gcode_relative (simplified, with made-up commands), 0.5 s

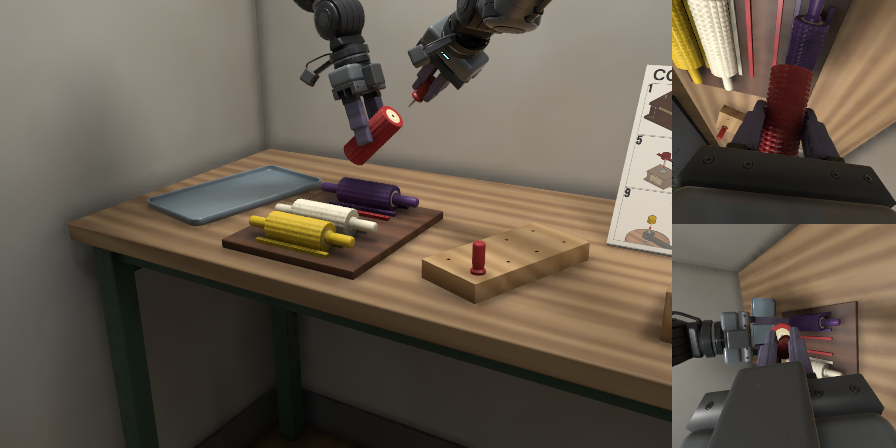R 264 88 243, 40 64 -66, 6 -73 -68, 16. L 259 189 153, -9 -36 -93, 100 -3 -8, 46. Base. Camera -809 -456 459, 77 53 -35, 55 -83 -3

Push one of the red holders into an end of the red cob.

T1 G91 G1 X1.2 Y14.1 Z-5.2 A1.0 B0.2 C0.1 S0.2
T2 G91 G1 X-0.9 Y-3.4 Z1.2 A-0.7 B-0.1 C0.2 S36.5
